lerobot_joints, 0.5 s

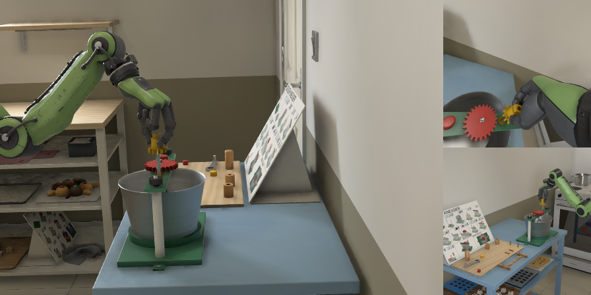R joints 51 20 87 -104 21, 643 -346 257, 0 0 -100, 84 -54 0, 17, tips 15 32 124, 23 65 125, 6 63 125, -10 43 56. Torso joints 697. Base. Camera 702 -1723 571, 6 97 -24, 100 -7 -3
{"j1.pos": 50.7, "j2.pos": 20.0, "j3.pos": 86.9, "j4.pos": -104.1, "j5.pos": 21.2, "grip.pos": 18, "thumb_x.pos": 15.2, "thumb_y.pos": 31.7, "thumb_z.pos": 124.4, "index_x.pos": 23.4, "index_y.pos": 64.6, "index_z.pos": 124.9, "middle_x.pos": 6.2, "middle_y.pos": 62.5, "middle_z.pos": 125.5, "ring_x.pos": -10.0, "ring_y.pos": 43.5, "ring_z.pos": 55.8, "t1.pos": 697.2, "forward.pos": 0.0, "left.pos": 0.0, "turn_left.pos": 0.0}

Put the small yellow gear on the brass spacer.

{"j1.pos": 49.8, "j2.pos": 20.0, "j3.pos": 87.0, "j4.pos": -103.4, "j5.pos": 21.9, "grip.pos": 2, "thumb_x.pos": 14.2, "thumb_y.pos": 42.7, "thumb_z.pos": 121.4, "index_x.pos": 22.4, "index_y.pos": 58.6, "index_z.pos": 123.9, "middle_x.pos": 6.2, "middle_y.pos": 55.5, "middle_z.pos": 122.5, "ring_x.pos": -9.9, "ring_y.pos": 43.6, "ring_z.pos": 55.8, "t1.pos": 697.2, "forward.pos": 0.0, "left.pos": 0.0, "turn_left.pos": 0.0}
